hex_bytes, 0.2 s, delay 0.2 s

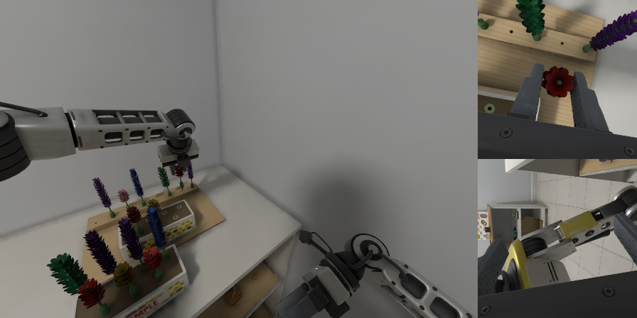R 84 405 141, -84 43 -33, 23 83 50, 110. L -212 282 488, -29 87 40, 81 0 59, 29. Base. Camera 456, 0 44 90, 100 0 0

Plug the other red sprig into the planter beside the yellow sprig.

80080080080080080000067F704728800800800FFD800800800
